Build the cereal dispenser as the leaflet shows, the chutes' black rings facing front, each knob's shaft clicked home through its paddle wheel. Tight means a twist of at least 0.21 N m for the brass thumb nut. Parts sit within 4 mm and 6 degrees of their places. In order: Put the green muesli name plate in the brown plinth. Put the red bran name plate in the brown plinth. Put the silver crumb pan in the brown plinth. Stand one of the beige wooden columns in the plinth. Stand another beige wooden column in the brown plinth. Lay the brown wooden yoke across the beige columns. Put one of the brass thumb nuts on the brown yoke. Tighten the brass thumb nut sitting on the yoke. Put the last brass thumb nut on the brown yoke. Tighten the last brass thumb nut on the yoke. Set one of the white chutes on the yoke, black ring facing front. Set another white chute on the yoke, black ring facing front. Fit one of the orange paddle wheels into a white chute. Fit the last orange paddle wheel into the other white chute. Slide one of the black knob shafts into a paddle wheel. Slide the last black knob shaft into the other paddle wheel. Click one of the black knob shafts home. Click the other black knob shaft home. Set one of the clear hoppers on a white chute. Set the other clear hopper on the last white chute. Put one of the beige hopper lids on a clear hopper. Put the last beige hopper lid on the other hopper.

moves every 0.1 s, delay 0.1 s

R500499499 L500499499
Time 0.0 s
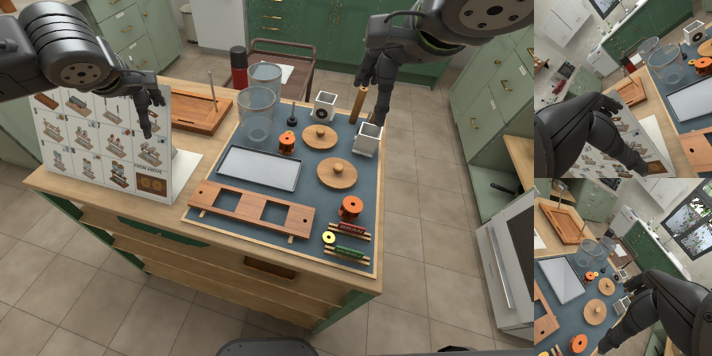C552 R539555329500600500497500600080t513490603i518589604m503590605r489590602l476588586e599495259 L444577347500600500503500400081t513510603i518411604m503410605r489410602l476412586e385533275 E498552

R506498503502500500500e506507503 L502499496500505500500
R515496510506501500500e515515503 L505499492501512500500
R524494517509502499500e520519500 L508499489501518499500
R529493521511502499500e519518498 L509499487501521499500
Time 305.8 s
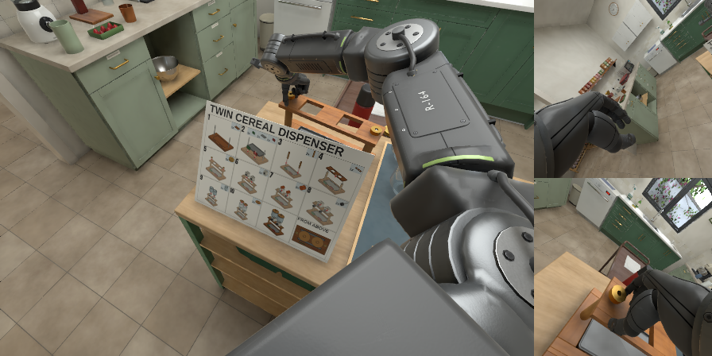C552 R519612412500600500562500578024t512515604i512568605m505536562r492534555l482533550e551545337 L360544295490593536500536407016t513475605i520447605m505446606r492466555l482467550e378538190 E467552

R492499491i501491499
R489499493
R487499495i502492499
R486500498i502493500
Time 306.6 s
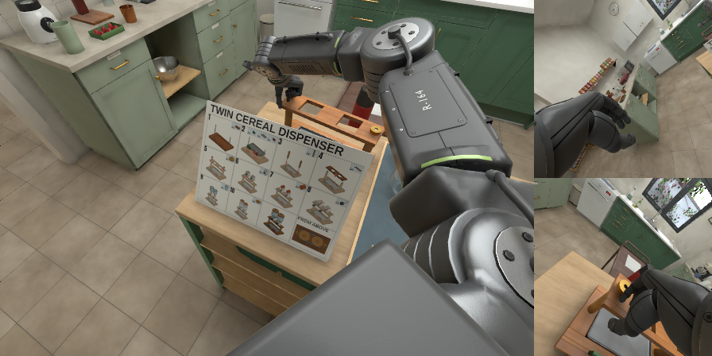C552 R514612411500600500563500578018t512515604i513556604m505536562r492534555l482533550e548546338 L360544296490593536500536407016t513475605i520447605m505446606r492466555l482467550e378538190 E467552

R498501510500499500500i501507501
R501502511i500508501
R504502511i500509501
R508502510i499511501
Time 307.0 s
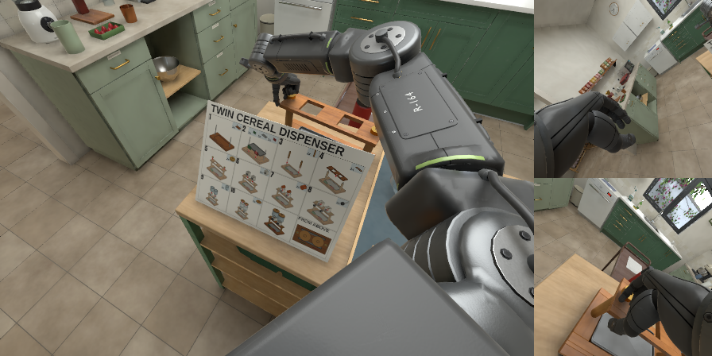C552 R513611414500600500562500578018t512515604i514556604m505536562r492534555l482533550e544547338 L360544295490593536500536407016t513475605i520447605m505446606r492466555l482467550e378538190 E467552

R511502509i499512501
R514502507i498514501
R517501504i498515501
R518501499i496513501
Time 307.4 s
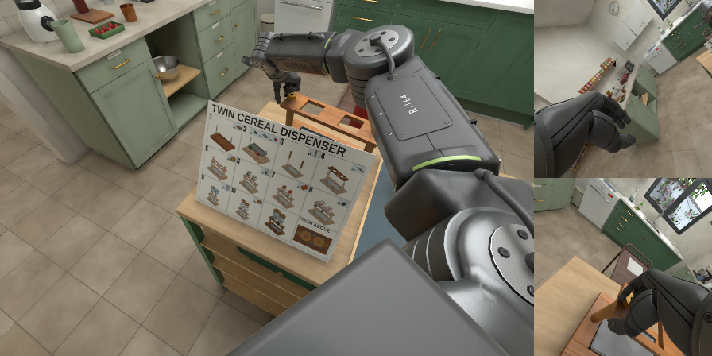C552 R515612416500600500561500579022t512515604i515563605m505536562r492534555l482533550e545548337 L361544295491593536500536407016t513475605i520447605m505446606r492466555l482467550e379538190 E467552

R516499495
R512499492i497500500e508494499
R508499491i500494500e507495500
R505499491i501492499
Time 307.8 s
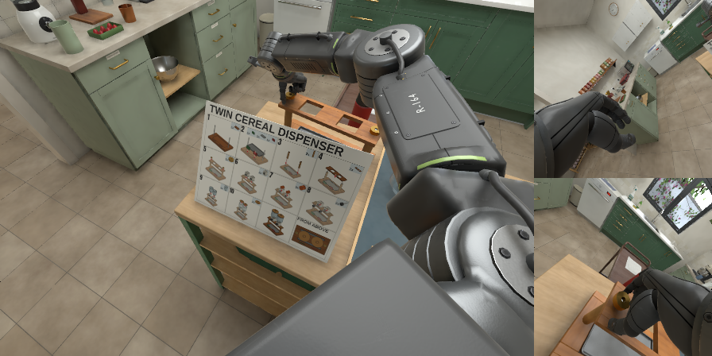C552 R518612416500600500562500579026t512515604i511572606m505536562r492534555l482533550e548546337 L360543295490593536500536407016t513475605i520447605m505446606r492466555l482467550e377538190 E467552

R503500490i501493499
R501500488i501493499
R499499487i501492500
R495499488i502491500
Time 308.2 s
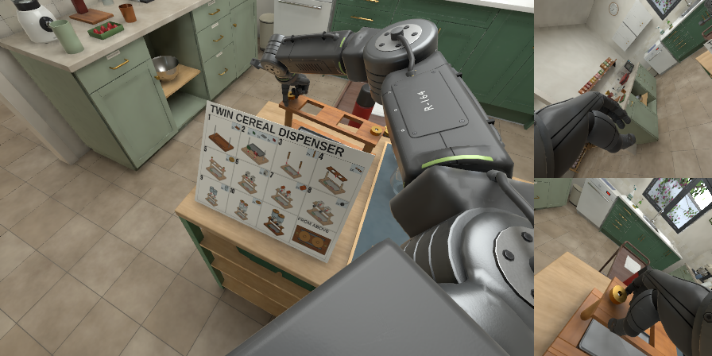C552 R519612412500600500562500578025t512515604i512569605m505536562r492534555l482533550e551545336 L360544295490593536500536407016t513475605i520447605m505446606r492466555l482467550e378538189 E467552

R492499490i502491500
R489499493i502492499
R487499496
R486500499
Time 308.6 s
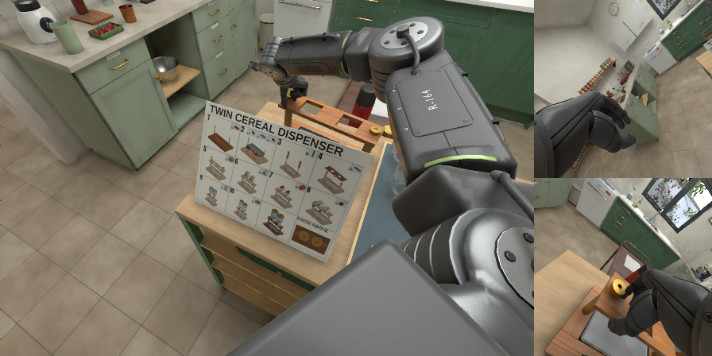C552 R517612410500600500563500578022t512515604i511564605m505536562r492534555l482533550e551545337 L360544295490593536500536407016t513475605i520447605m505446606r492466555l482467550e377538190 E467552

R486500502
R487501506i502499501
R490501509i502502501
R495502510i501504501
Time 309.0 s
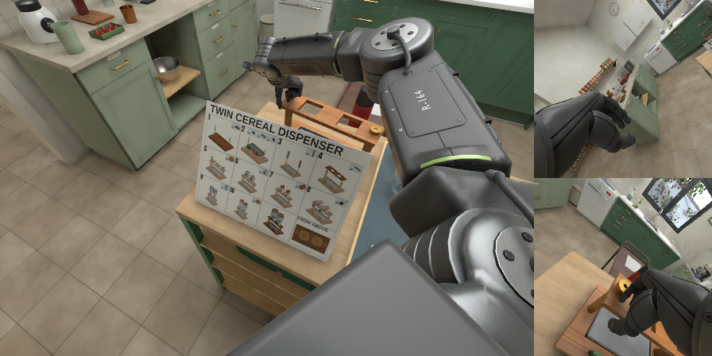C552 R514612411500600500562499578018t512515604i513556604m505536562r492534555l482533550e547546338 L360544296490593536500536407016t513475605i520447605m505446606r492466555l482467550e378538191 E467552

R498502511i500506501
R502502511i500508501
R505502511i500509501
R509502510i499511501
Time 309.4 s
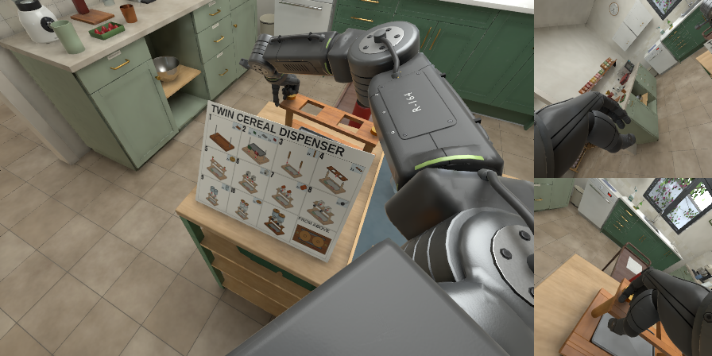C552 R512612414500600500562499579018t512515604i514556604m505536562r492534555l482533550e544547338 L360544295490593536500537407016t513475605i520447605m505446606r492466555l482467550e378538190 E467552

R512502509i499513501
R515502506i498514501
R517501503i498513501
R517500499i498511500
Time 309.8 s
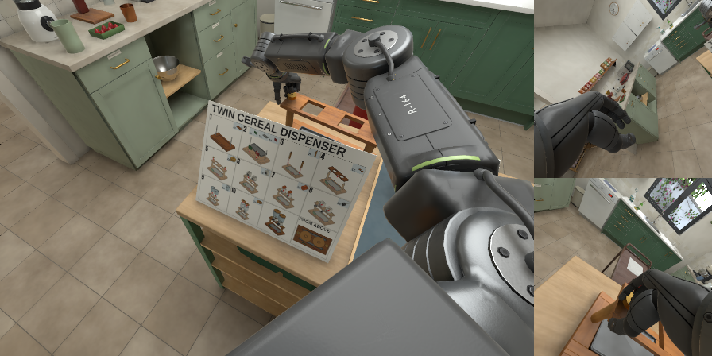C552 R515612416500600500561500579022t512515604i515564605m505536562r492534555l482533550e545548337 L361544295491593536500536407016t513475605i520447605m505446606r492466555l482467550e379538189 E467552

R517500496
R515496498i497500500
R513493501i498495500
R509489503i499492500
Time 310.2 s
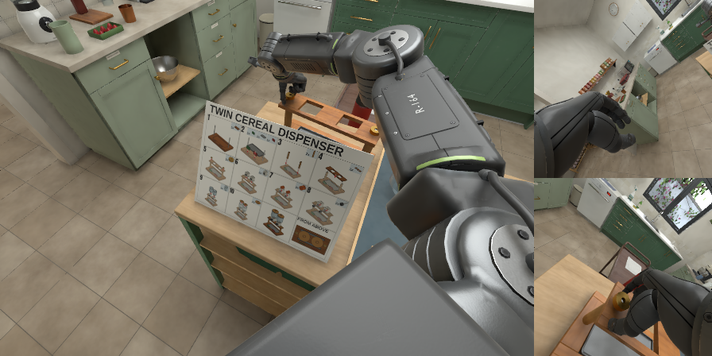C552 R519612417500600500562500579026t512515604i512572606m505536562r492534555l482533550e547548338 L360544295490593536500536407016t513475605i520447605m505446606r492466555l482467550e378538190 E467552

R505487502i501493500
R502487502
R500490501
R499494501
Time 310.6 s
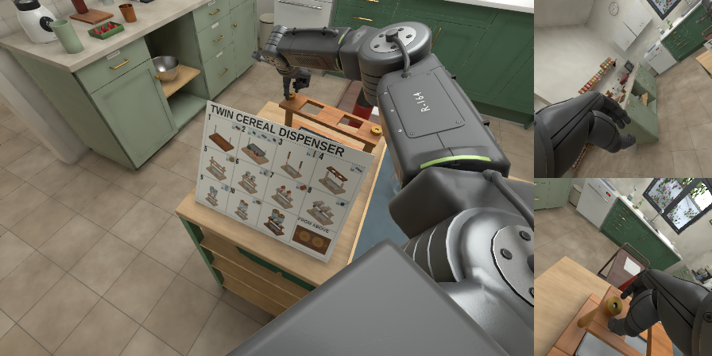C552 R520608417500600500562500578022t512515604i513564606m505536562r492534555l482533550e549546337 L360544295490593536500536407016t513475605i520447605m505446606r492466555l482467550e378538189 E467552

hold
hold
hold
hold
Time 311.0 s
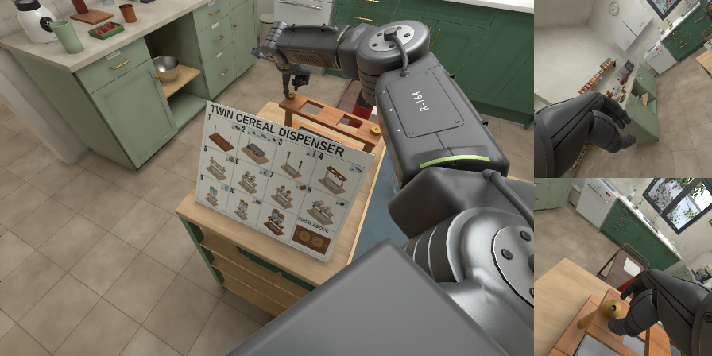C552 R520608418500600500562500578022t512515604i513564606m505536562r492534555l482533550e548546337 L360544295490593536500536407016t513475605i520447605m505446606r492466555l482467550e378538190 E467552

hold
R501506500e491501501
R500513500e490506501
R497513498
R496509494
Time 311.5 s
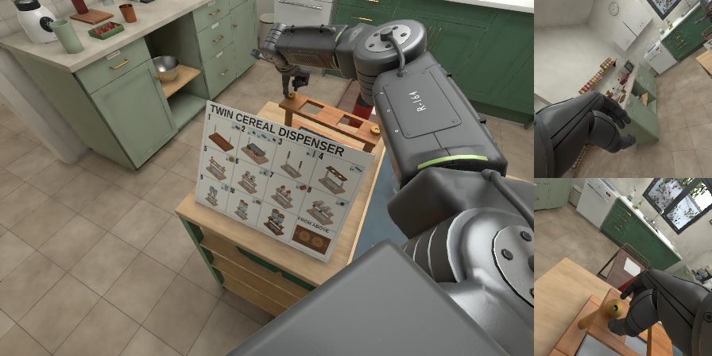C552 R519610418500600500562500578022t512515604i513564606m505536562r492534555l482533550e546547338 L360544295490593536500536407016t513475605i520447605m505446606r492466555l482467550e378538190 E467552

R498503491
R502500489
R503500488
R503500487i500496499
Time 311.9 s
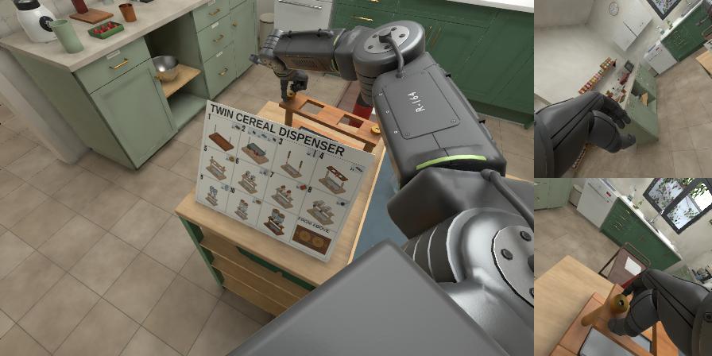C552 R519611416500600500562500578024t512515604i513567606m505536562r492534555l482533550e549546337 L360543295490593536500536407016t513475605i520447605m505446606r492466555l482467550e378538189 E467552

R500499487i500495499
R498499487i500493499
R494499488i500491499
R491499490
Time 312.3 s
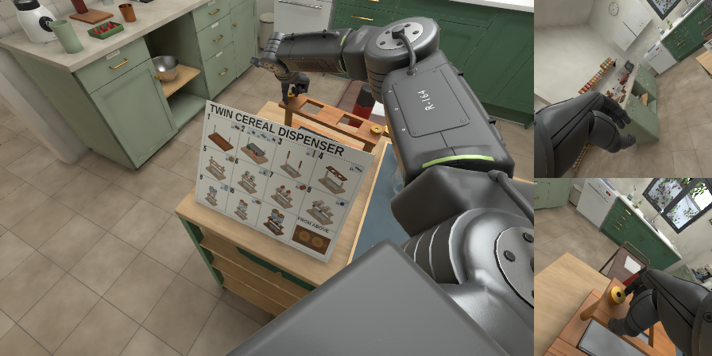C552 R519611413500600500562500578025t512515604i512569605m505536562r492534555l482533550e551545337 L360543295490593536500536407016t513475605i520447605m505446606r492466555l482467550e378538189 E467552

R489499492i502489499
R487498495i502488499
R485499498i503487499
R483499502
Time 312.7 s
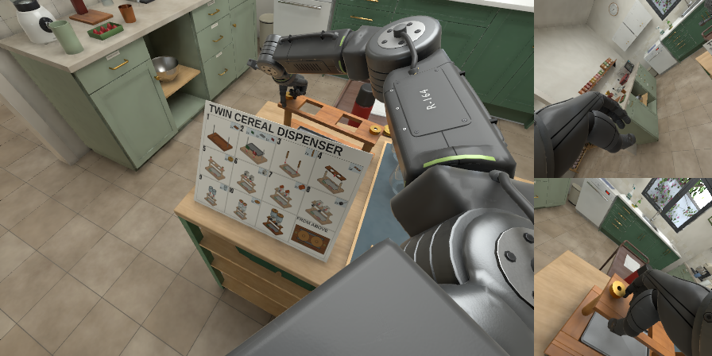C552 R517611411500600500563500578024t512515604i511568605m505536562r492534555l482533550e549545337 L360543295490593536500536407016t513475605i520447605m505446606r492466555l482467550e377538190 E467552

R482499506i503487499
R483499509i503489499
R486499511i503489499
R490499511i503489499
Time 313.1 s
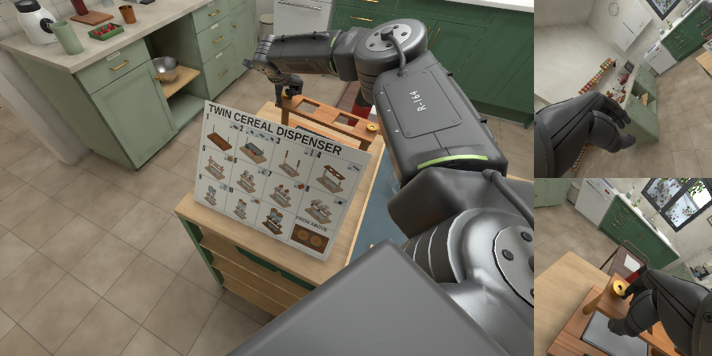C552 R514611413501600500564500577022t512515604i511564605m505536562r492534555l482533550e544546338 L360543296490593536500536407016t513475605i520447605m505446606r492466555l482467550e377538191 E467552

R494499511
R497500512i503492499
R501500511i503494499
R502500511
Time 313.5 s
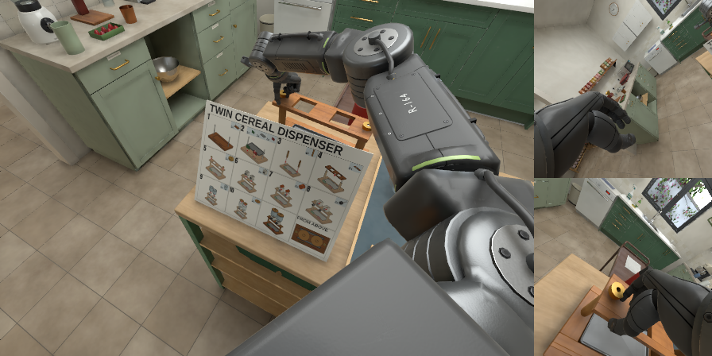C552 R514611416501600500563500577019t512515604i512558605m505536562r492534555l482533550e542548339 L360543296490593536500537407016t513475605i520447605m505446606r492466555l482467550e377538191 E467552

R504500509i503497499
R506500505i503498500
R507499500i503498500
R509499496i502499500
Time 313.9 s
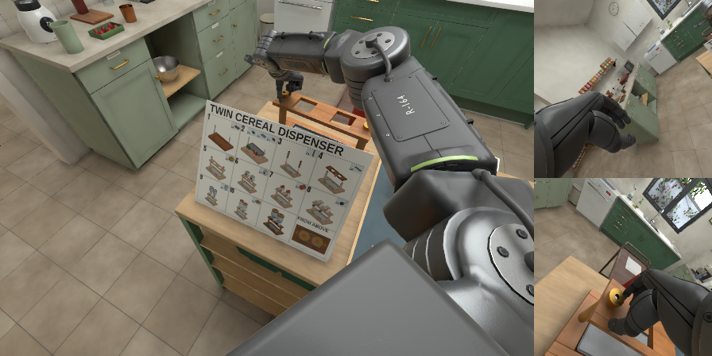C552 R516612418500600500563500578020t512515604i514559605m505536562r492534555l482533550e543548338 L360544296490593536500536407016t513475605i520447605m505446606r492466555l482467550e378538190 E467552

R509499493i501500500
R509499491i501501500e511495500
R507499489i498503500e510492499
R505499488i497504500e510494499
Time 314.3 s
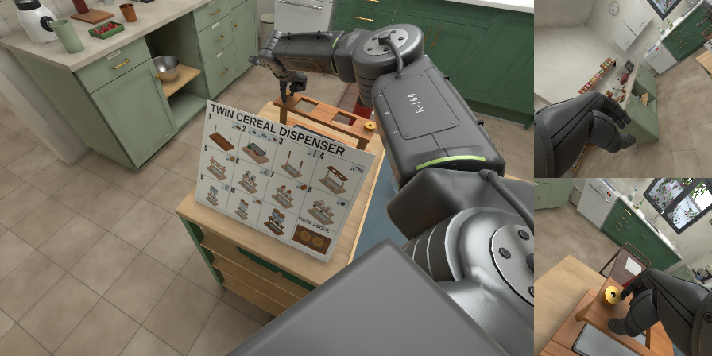C552 R519612416500600500562500578020t512515604i515560605m505536562r492534555l482533550e548546337 L360544295490593536500536407016t513475605i520447605m505446606r492466555l482467550e378538190 E467552

R501499488i498503500e506495499
R498499488
R495499490
R494500491
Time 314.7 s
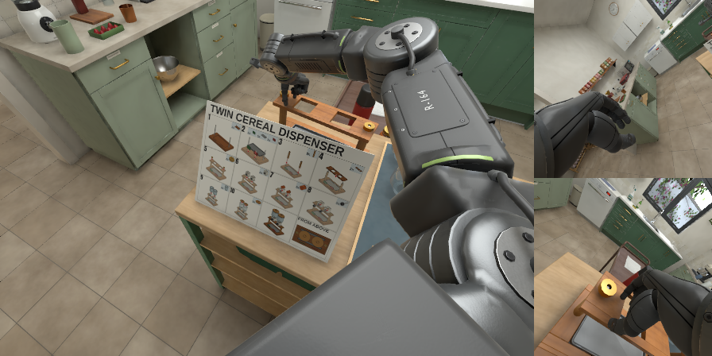C552 R519612413500600500562500578022t512515604i513563605m505536562r492534555l482533550e551545337 L360544295490593536500536407016t513475605i520447605m505446606r492466555l482467550e378538190 E467552

R492500494
R491500496
R490500499
R490499500
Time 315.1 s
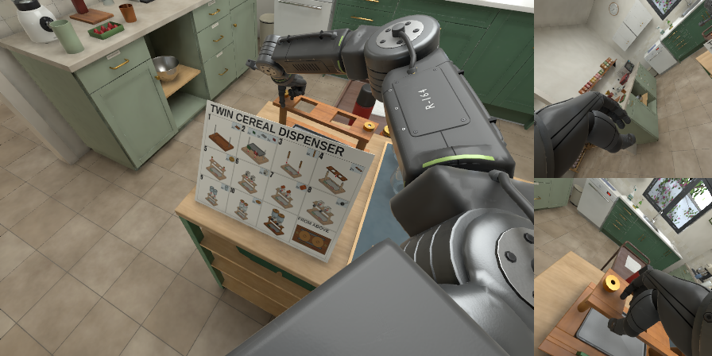C552 R516612411500600500562500578022t512515604i513563605m505536562r492534555l482533550e549545337 L360544295490593536500536407016t513475605i520447605m505446606r492466555l482467550e378538190 E467552

R489496499
R489493496
R491489496
R495486496
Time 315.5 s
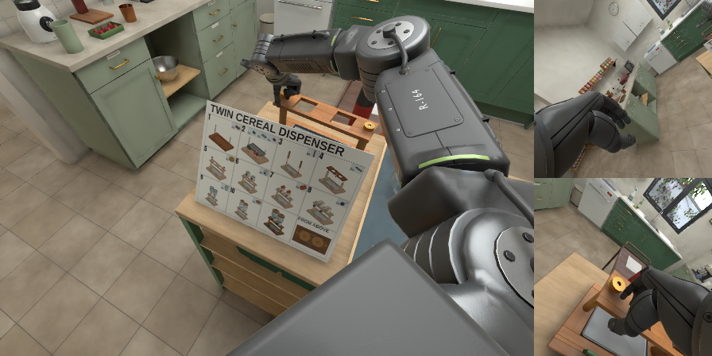C552 R512611411500600500562500578022t512515604i513563605m505536562r492534555l482533550e547544337 L360544295490593536500536407016t513475605i520447605m505446606r492466555l482467550e378538190 E467552

R499484498
R501484498
R501487499
R503492502
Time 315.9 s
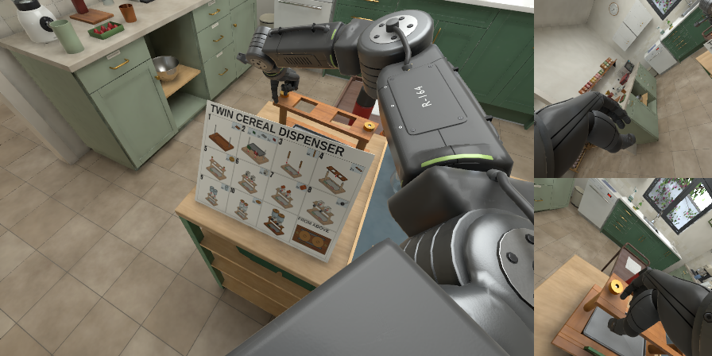C552 R511606410500600500562500578022t512515604i513563605m505536562r492534555l482533550e548542337 L360544295490593536500536407016t513475605i520447605m505446606r492466555l482467550e378538190 E467552

R517500515
R530506528
R529507526
R520504517
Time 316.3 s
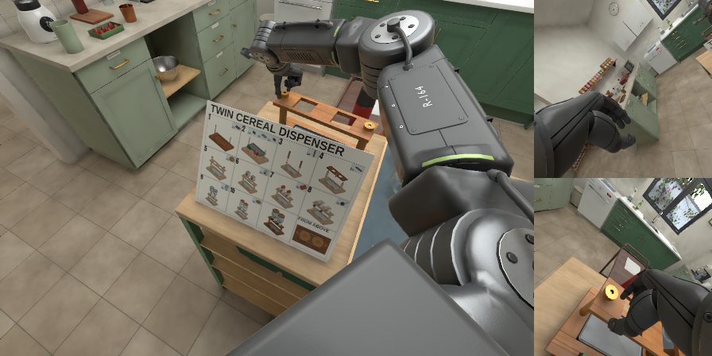C552 R516606416500600500562500578022t512515604i513563605m505536562r492534555l482533550e547545337 L360544295490593536500536407016t513475605i520447605m505446606r492466555l482467550e378538190 E467552

hold
R504500501
hold
hold
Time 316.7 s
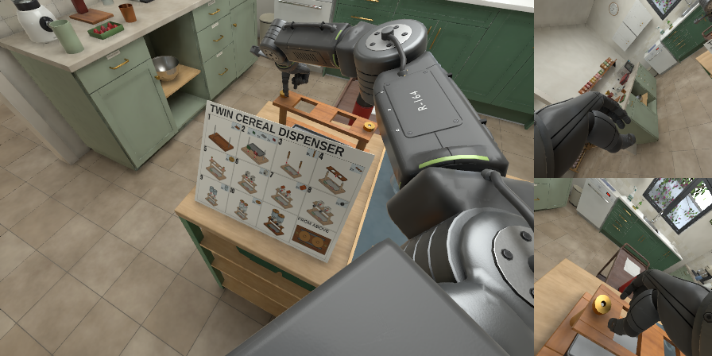C552 R520607419500600500562500579022t512515604i513563605m505536562r492534555l482533550e547546337 L360544295490593536500536407016t513475605i520447605m505446606r492466555l482467550e378538190 E467552

hold
Rt500497501i500504501m500500504
Rt500489502i502513502m499504519
Rt500481500i504518500m498523536
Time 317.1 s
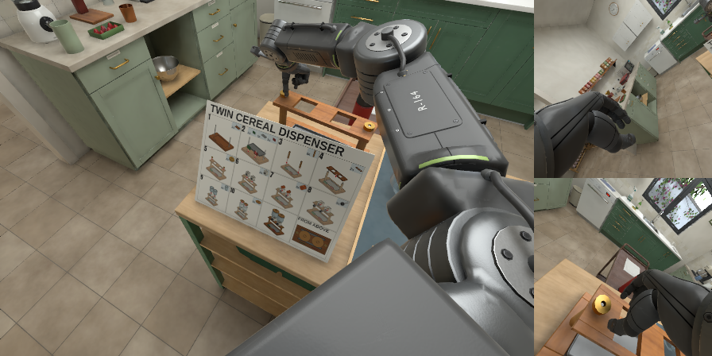C552 R520607419500600500562500578029t512511605i513569607m505536570r492534555l482533550e547546337 L360544295490593536500536407016t513475605i520447605m505446606r492466555l482467550e378538190 E467552

Rt501479498i505518498m499544536
Ri505513497m500546521
Rm502529505
Rt500497499m502514500
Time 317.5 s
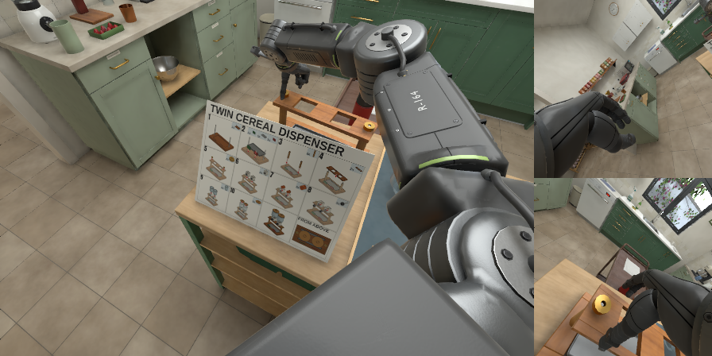C552 R520607419500600500562500578080t513491604i519588604m504584605r492534555l482533550e547546337 L360544295490593536500536407016t513475605i520447605m505446606r492466555l482467550e378538190 E467552

Ri501501500m501506500
hold
hold
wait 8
R491499504t500508501i500493501m500497499
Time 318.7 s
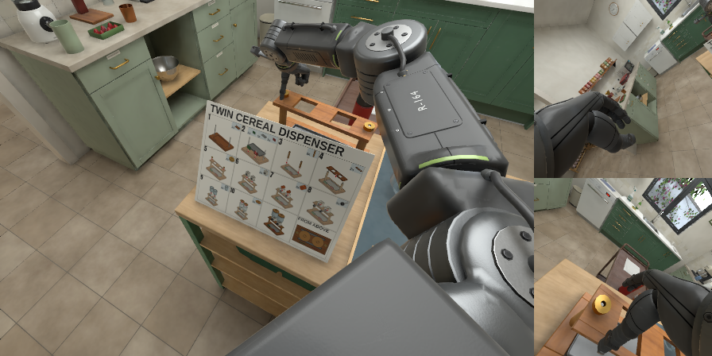C552 R520607419500600500562500578080t513489603i520589604m505590605r492534555l482533550e547546337 L360544295490593536500536407016t513475605i520447605m505446606r492466555l482467550e378538190 E467552

R483499508500497500500t500514501i500487501m500491499
R483500508500482500500t500516501i500485501m500488500e489503501
R489499504500464500500t500513500i500487500m500487500e519496499
R496499501500451500500t500507500i500489500m500487500e539494496
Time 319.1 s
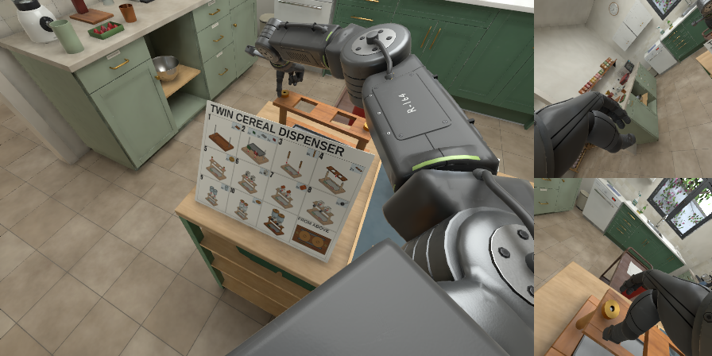C552 R515607421500600500549500587056t513506604i520572605m505577605r492534555l482533550e545547337 L361544295490593536500536407016t513475605i520447605m505446606r492466555l482467550e378538189 E467552

R501499499500444501500t500507500i500495500m500489500e544499495
R503499498500441501500i500497500m500495500
R502499498501440501500t500502500m500500501
R501498499501440501500t500512498i499493499m500496499r500500499l500500499
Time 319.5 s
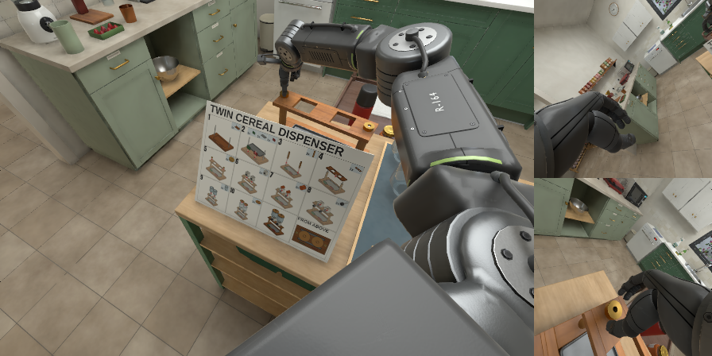C552 R514608421501600498489502599042t513512604i520566605m505568605r492534555l482533550e557547336 L360544295490593536500536407016t513475605i520447605m505446606r492466555l482467550e378538190 E467552

R501498500502443501500t500501500i500499500m500498500r500500501l501500500
R501499500502458502500r500500501
R501502500
R501506499
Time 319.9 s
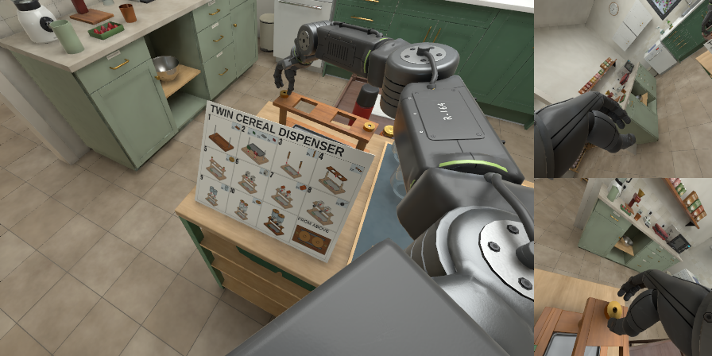C552 R515608421500600499442501582038t513514604i520565605m505566605r492534556l483533550e559553336 L360544295490593536500536407016t513475605i520447605m505446606r492466555l482467550e378538190 E467552

R501508498
R501510498
R501511498
hold
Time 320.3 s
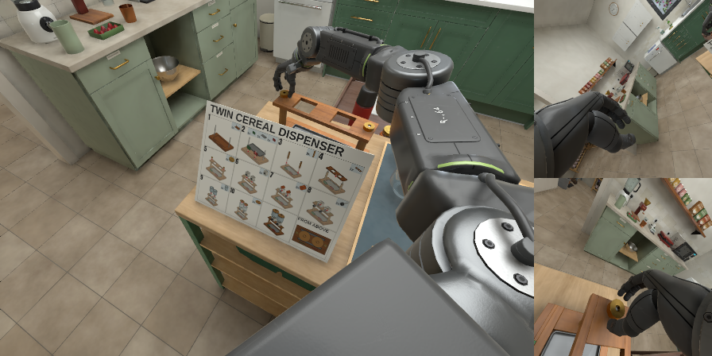C552 R515611421500600500440500580039t513514604i520565605m505566605r492534556l483533550e558555336 L360544295490593536500536407016t513475605i520447605m505446606r492466555l482467550e378538190 E467552

hold
R501501499
hold
hold
hold
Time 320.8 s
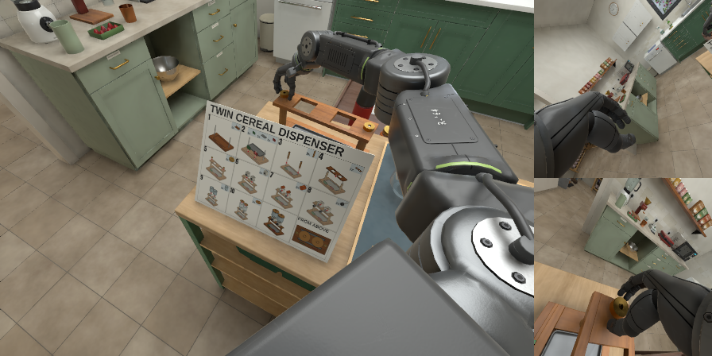C552 R515612422500600500440500580039t513514604i520565605m505566605r492534556l483533550e558556336 L360544295490593536500536407016t513475605i520447605m505446606r492466555l482467550e378538190 E467552

Rt500503500i500497500m500497500
Rt500505500i500495500m500495500
Ri500495500m500495500
Rt500504500i500495500m500495500
Rt500504500i500495500m500495500
